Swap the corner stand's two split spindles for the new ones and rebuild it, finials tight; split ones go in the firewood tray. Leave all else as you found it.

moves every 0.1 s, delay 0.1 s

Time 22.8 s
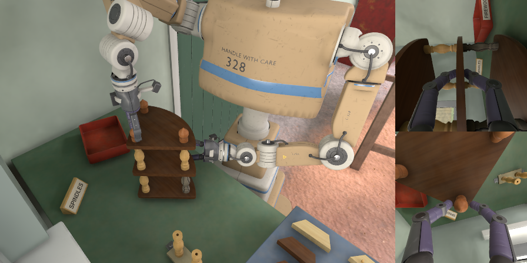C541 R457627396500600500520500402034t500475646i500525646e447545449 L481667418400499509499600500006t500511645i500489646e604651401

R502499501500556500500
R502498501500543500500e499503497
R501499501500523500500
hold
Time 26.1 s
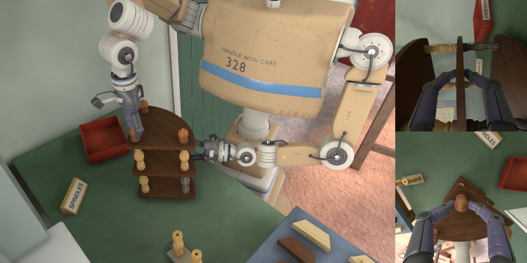C541 R457627396501600500431500572020t500482645i500519646e449542450 L481667418400499509499600499006t500511645i500489646e604651401

R501499500500444500500e502501497
R501499500500443500500
R501499500500443500500
R502499501499447500500
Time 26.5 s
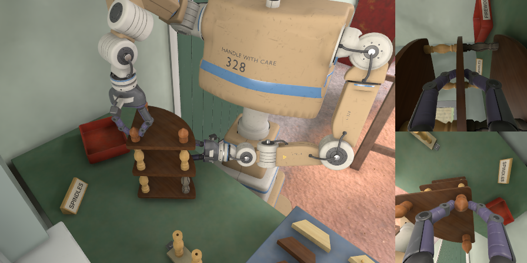C541 R456627396500600500400500498020t500482645i500519646e450540450 L481667418400499509499600499006t500511645i500489646e604651401

R502499501499466500500
R501499501500487500500
Rt500520491i500470485
Rt500513495i500478491
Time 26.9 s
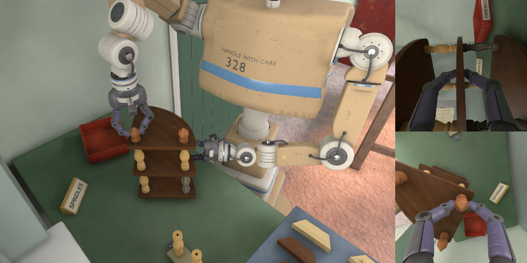C541 R457627396500600500405500468021t500481645i500519646e451539450 L481667418400499509499600499006t500511645i500489646e604651401

Rt500508498i500487496
Rt500503499i500495499
Rt500499500i500501500
Rt500498500i500503500
Rt500496500i500504500
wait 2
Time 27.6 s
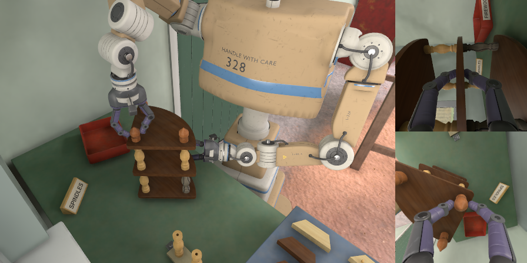C541 R457627396500600500405500468028t500477646i500522647e451539450 L481667418400499509499600500006t500511645i500489646e604651401

Ri500502500
R502498501500504500500t500499500
R502498501500524500500
R501498501500544500500t500499500
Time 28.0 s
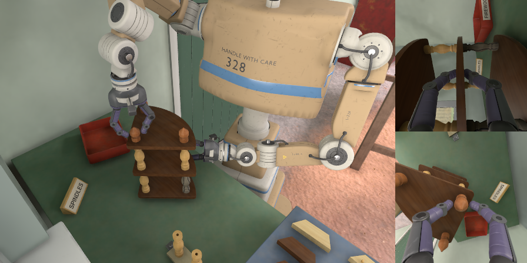C541 R457627396501600500400501491033t500475646i500525647e450540450 L481667418400500509499600499006t500511645i500489646e604651401

R501499501500554500500
R501499501500557501500
R501499500500557501500
R501498501500556500500
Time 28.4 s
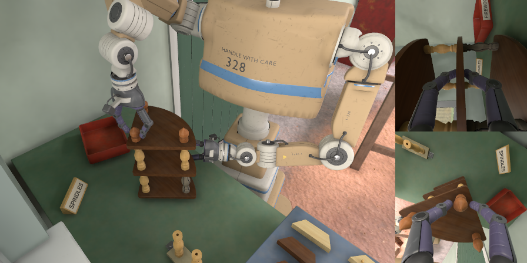C541 R457627396500600500419500559033t500475646i500525647e447544449 L481667418400500509499600499006t500511645i500489646e604651401

R501498501500556500500e499505497
R502499501501557500500e502502497
R502499501501558500500e503500497
R502499501500557500500
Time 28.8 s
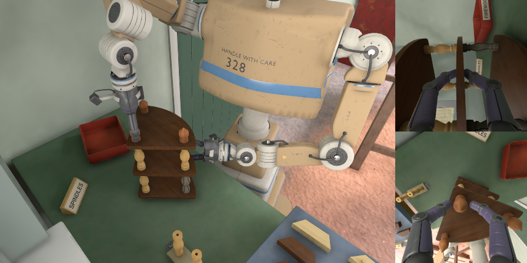C541 R456627396500600500490500599033t500475646i500525647e447545449 L481667418400500509499600499006t500511645i500489646e604651401

R502498501500557501500e501500498
R501498501500557500500e503498498
R501498501500557500500e503499498
R502499501500557500500
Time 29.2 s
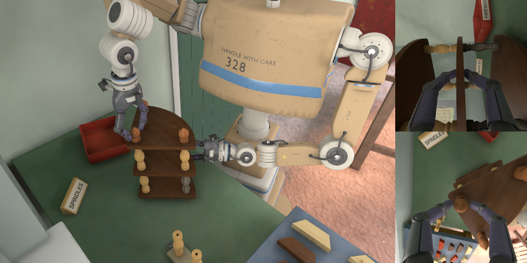C541 R456627396500600500575500566033t500475646i500525647e447545449 L481667418400499509499600499006t500511645i500489646e604651401

R502499501500557500500e502501497
R501499501501556500500e504498498
R501498501501557500500e503499497
R501499500500556500500e501501497
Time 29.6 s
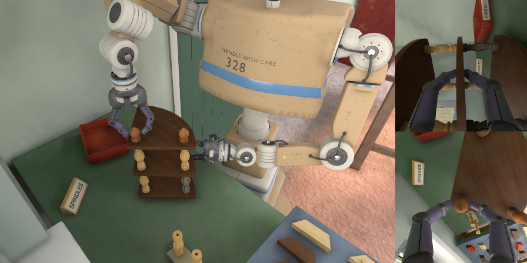C541 R457627396500600500600500499033t500475646i500525647e447545449 L481667418400500509499600499006t500511645i500489646e604651401

R501499500500556500500
R502499501500557500500e501501498
R501498501500557500500
R501498501500558501500e503498499
